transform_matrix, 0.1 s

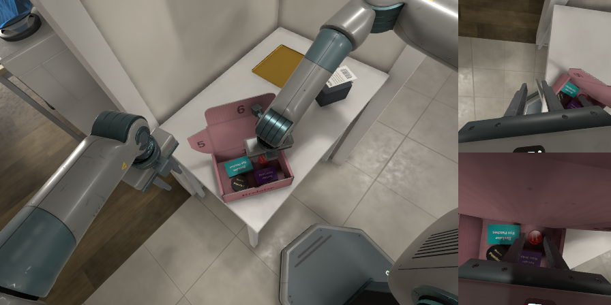R 530 59 841, 21 -9 -97, -38 -93 0, 49. L 579 341 982, 9 -4 -99, 40 -91 8, 40. Base. Camera 267 304 1539, 44 -21 -88, -58 -81 -10
right matrix: 0.901 -0.379 0.210 0.530 -0.369 -0.925 -0.087 0.059 0.227 0.001 -0.974 0.841; gripper: 0.049
left matrix: 0.910 0.404 0.092 0.579 0.409 -0.912 -0.043 0.341 0.067 0.077 -0.995 0.982; gripper: 0.040
base: 0.000 0.000 0.000

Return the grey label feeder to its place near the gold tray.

right matrix: 0.901 -0.379 0.209 0.523 -0.370 -0.925 -0.085 0.068 0.226 0.000 -0.974 0.901
left matrix: 0.910 0.404 0.093 0.578 0.409 -0.911 -0.043 0.341 0.067 0.077 -0.995 0.983
